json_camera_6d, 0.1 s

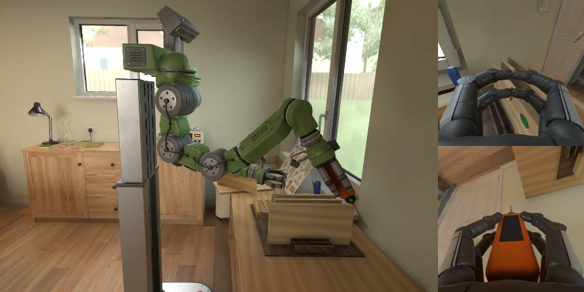R 351 119 722, 53 85 -1, 33 -19 93, 28, tips 18 -21 144, 18 23 145, -18 27 146, -18 -24 145. L 308 162 1154, 87 21 -44, -47 18 -86, 0, tips 18 8 130, 18 -6 130, -18 -7 130, -18 9 131. Base. Camera 1362, 1 -98 -20
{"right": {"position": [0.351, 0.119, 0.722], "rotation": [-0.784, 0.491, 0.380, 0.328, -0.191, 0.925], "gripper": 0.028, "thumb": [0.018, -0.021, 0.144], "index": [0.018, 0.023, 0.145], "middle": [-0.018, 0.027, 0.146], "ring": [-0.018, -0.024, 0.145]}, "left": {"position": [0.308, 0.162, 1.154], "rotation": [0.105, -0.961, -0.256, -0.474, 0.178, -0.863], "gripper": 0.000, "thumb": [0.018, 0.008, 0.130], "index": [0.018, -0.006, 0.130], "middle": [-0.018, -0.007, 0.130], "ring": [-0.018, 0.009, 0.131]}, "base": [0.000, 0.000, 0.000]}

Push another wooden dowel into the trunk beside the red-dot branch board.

{"right": {"position": [0.349, 0.116, 0.723], "rotation": [-0.783, 0.494, 0.379, 0.329, -0.190, 0.925], "gripper": 0.014, "thumb": [0.018, 0.014, 0.125], "index": [0.022, -0.026, 0.112], "middle": [-0.014, -0.025, 0.115], "ring": [-0.014, 0.025, 0.114]}, "left": {"position": [0.306, 0.161, 1.155], "rotation": [0.103, -0.962, -0.254, -0.474, 0.177, -0.863], "gripper": 0.000, "thumb": [0.018, 0.007, 0.130], "index": [0.018, -0.004, 0.129], "middle": [-0.018, -0.004, 0.129], "ring": [-0.018, 0.005, 0.128]}, "base": [-0.020, 0.005, 0.073]}
